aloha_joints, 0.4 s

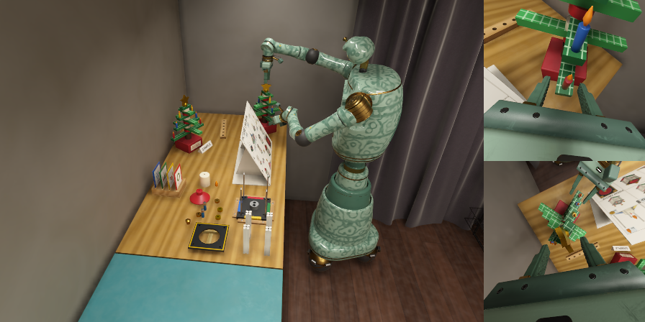R joints 103 26 -79 56 -140 132 162, 604 -231 1142, 0 1 -100, -1 100 1, 60. L joints 54 3 -75 81 35 -58 -128, 525 -149 892, 55 -53 -64, -70 -71 -1, 54. Torso joints 354. Base. Camera 164 1825 1954, 23 -79 -56, -96 -28 0
[0.948, 0.049, -1.311, 1.413, 0.604, -1.010, -2.241, 0.49, 1.805, 0.449, -1.383, 0.982, -2.443, 2.304, 2.829, 0.54, 0.354, 0.000, 0.000, 0.000]

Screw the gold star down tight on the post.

[0.942, 0.097, -1.299, 1.525, 0.627, -1.087, -2.206, 0.49, 1.834, 0.614, -1.400, 1.143, -2.426, 2.351, 2.800, 0.54, 0.354, 0.000, 0.000, 0.000]
